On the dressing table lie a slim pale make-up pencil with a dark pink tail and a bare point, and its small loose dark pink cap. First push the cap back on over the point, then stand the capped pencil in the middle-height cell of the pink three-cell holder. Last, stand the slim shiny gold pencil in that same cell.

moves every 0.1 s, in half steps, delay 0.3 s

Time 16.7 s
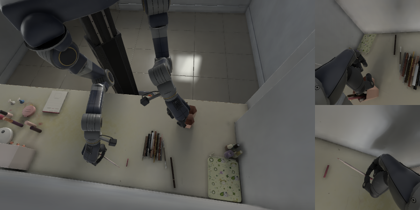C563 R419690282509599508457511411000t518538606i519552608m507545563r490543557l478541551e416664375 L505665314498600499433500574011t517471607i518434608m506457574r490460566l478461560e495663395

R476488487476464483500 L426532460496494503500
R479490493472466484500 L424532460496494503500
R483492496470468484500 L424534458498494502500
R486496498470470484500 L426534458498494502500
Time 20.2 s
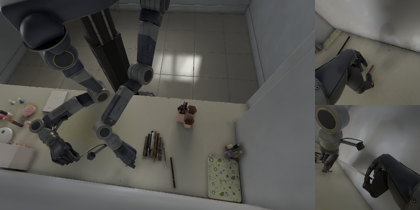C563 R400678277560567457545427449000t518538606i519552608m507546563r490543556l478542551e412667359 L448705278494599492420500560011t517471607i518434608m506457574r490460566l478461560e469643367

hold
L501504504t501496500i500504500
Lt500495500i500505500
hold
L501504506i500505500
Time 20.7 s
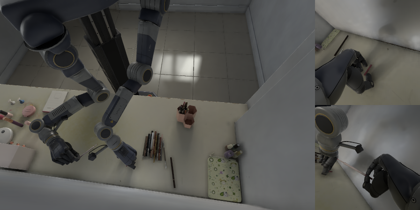C563 R400678277560567457545427449000t518538606i519552608m507546563r490543556l478542551e412667359 L448707278494599491420500560011t517471606i518434608m506457574r490460566l478461560e469642366

Li500505500
Lt500499500
Lt500498500i500505500
Lt500497500
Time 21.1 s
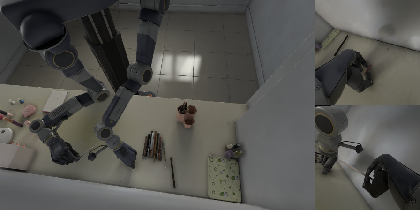C563 R400678277560567457545427449000t518538606i519552608m507546563r490543556l478542551e412667359 L448707278494599491420500560004t517467606i518439608m506457574r490460566l478461560e468642366

Li500504501
Lt500497500i500504500
Lt500502500i500502500
Lt500499499i500501499m500500499r500500499l501500499
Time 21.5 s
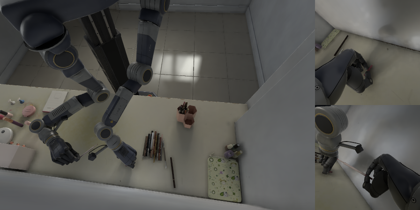C563 R400678277560567457545427449000t518538606i519552608m507546563r490543556l478542551e412667359 L448707278494599491420500560000t517464606i519445607m506457574r490460566l478461560e469642366

L501502506t501498498i501502498m500500497r500500497l501500497
L501494506
L501486504t500497499i500503499m500500497r500500497
L500482502t500498500m500500497r500500497l500500498
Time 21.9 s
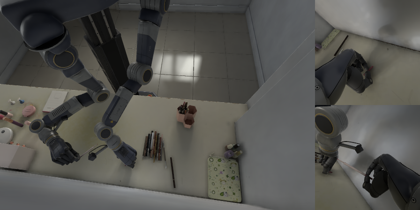C563 R400678277560567457545427449000t518538606i519552608m507546563r490543556l478542551e412667359 L448707278494599491420500560000t517464606i519447607m506457574r490460566l478461559e469642366

L500480502m500500497l500500498
L503476504m500500497r500500497l500500498
L501474504i500501500r500499498l500499498
L500484502m500499499
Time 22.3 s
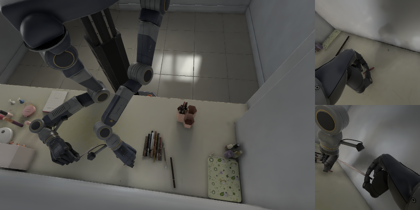C563 R400678277560567457545427449000t518538606i519552608m507546563r490543556l478542551e412667359 L448705278494599492420500560000t517463606i519448607m506457569r490460562l479461556e469643367

L500494502l500499500
hold
hold
R508498501 L501486508500504500500i501503498m500500501r500499501
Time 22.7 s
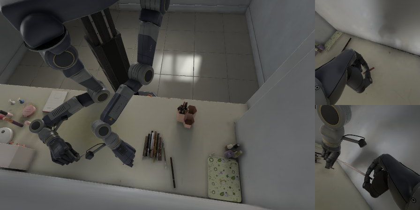C563 R400678277560567457545427449000t518538606i519552608m507546563r490543556l478542551e412667359 L448701278494599492420500560000t517463606i519447608m506456567r490459559l478460554e470643367

R518496500 L502470516498508502500t501495498i501505497m500500499r500499500
R530492500 L506454529497514504500m500500498r500499498l500500498
R542490500 L506442544495518505500t501494497i501506497m500500497l500499498
R546490498 L505438554495518505500t501493496i501507496r500499497
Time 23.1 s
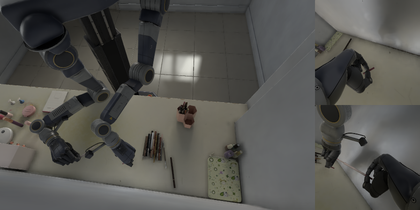C563 R401678277560567457545427449000t518538606i519552608m507546563r490543556l478542551e412667359 L448698279493599492421500562000t517463606i519448607m507456567r490459560l478459554e470644367

R546490498 L504440560497518504500t501491495i502508495m500499498l500499498
R546492498 L498444557497520504500t501490495i502509495
R544492498t501510496i503487490 L492450547495522505500t501489494i502510494
R534492499 L488464530497518504500i502510493m500500499r499499499
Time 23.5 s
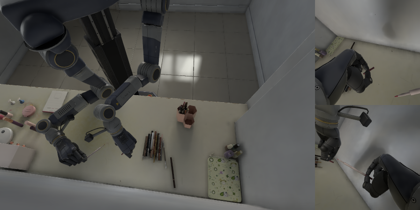C563 R410676276560567457545427449000t518538606i519552608m507546563r490543556l478542551e416666363 L449686288488599489430500571000t518463606i519448607m507456564r490458557l478458552e477653376

R520494501 L488478516498510502500t501488493
R510496501 L493490507t501490494i501509494
L498496502500502500500t501494497i501506497
L500498502t501495497i500504497
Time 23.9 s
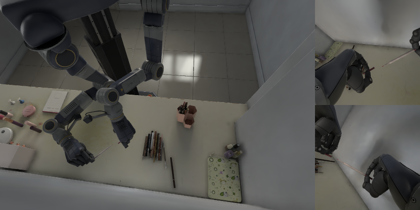C563 R418675275560567457545427449000t518538606i519552608m507546563r490543556l478542551e419665368 L447677297483598488441500580000t518462606i520448608m507455563r490457556l478458551e481658384

hold
hold
L498498500500498500500
L494500497502498498500
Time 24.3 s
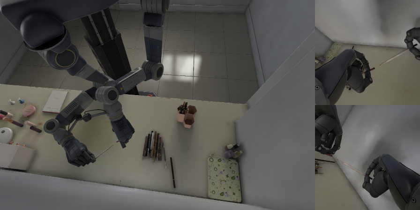C563 R419675275560567457545427449000t518538607i519552608m507546563r490543556l478542551e419665368 L446676297483598488442500581000t518463606i521448608m507455563r489457556l478458551e481658384

L491500493502498498500
L489498493502496498500
L492498497
L496500501
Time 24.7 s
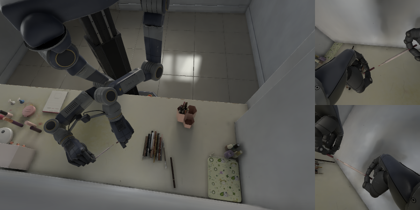C563 R419675275560567457545427449000t518538607i519552608m507546563r490543556l478542551e419665368 L445676297484598488441500581000t517463606i520448607m507455563r489457556l478458551e481658383

hold
L500498502
hold
hold
L497494504505498493500
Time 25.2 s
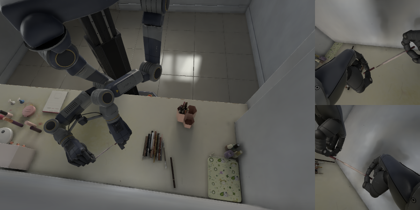C563 R419675275560567457545427449000t518538607i519552608m507546563r490543556l478542551e419665368 L444676295485598489440500580000t517463606i520448607m507455563r489457556l478458551e479656381

L495490505508494487500
L495492505505496491500
hold
hold
hold
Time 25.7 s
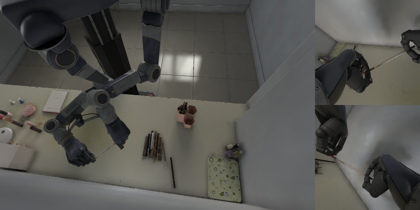C563 R419675275560567457545427449000t518538607i519552608m507546563r490543556l478542551e419665368 L443675296491599492438500578000t518462606i520448607m507455563r489457556l478458551e477654378

L500500500
hold
L496500499
L494500497
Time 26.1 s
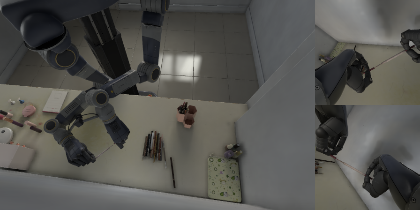C563 R419675275560567457545427449000t518538607i519552608m507546563r490543556l478542551e419665368 L443675296491599493438500578000t518462606i520448607m507455563r489457556l478458551e477654378

L494498497
L494498497
L494500499
hold
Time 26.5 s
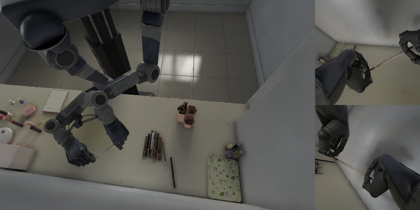C563 R419675275560567457545427449000t518538607i519552608m507546563r490543556l478542551e419665368 L442675295491599493438500578000t518462606i520448607m507455563r489457556l478458551e476653377

L500498502500500500500
hold
Rt501511495i503485488 Lt501494497i500505497
Rt502513494i504484486 L496500501t501493497i500506497
L491500495
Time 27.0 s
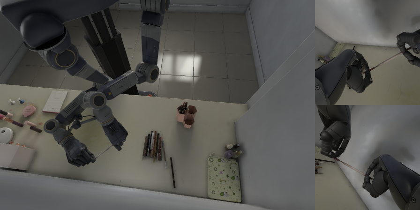C563 R419675275560567457545427449000t518538607i519552608m507546563r490543556l478542551e419665368 L441675294491599493438500578000t518462606i520448607m507455563r489457556l478458551e475653376

L489498493
L491498493
L491500495
L492500497
